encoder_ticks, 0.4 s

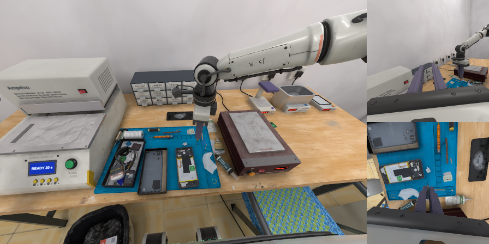R joints 116 22 -122 97 -67 67 -11, 459 -96 86, 0 0 -100, 96 -27 0, 9. L joints 57 129 -71 126 29 47 -114, 377 345 354, 73 -68 1, -68 -73 0, 24. Torso joints 260. Base. Head -5 46. Camera 150 -7 480, 69 -6 -72, -9 -100 0
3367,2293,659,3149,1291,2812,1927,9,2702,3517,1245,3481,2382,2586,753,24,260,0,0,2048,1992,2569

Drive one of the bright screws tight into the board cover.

3378,2296,668,3148,1300,2825,1923,0,2702,3517,1245,3482,2382,2586,753,24,260,0,0,2048,1992,2568
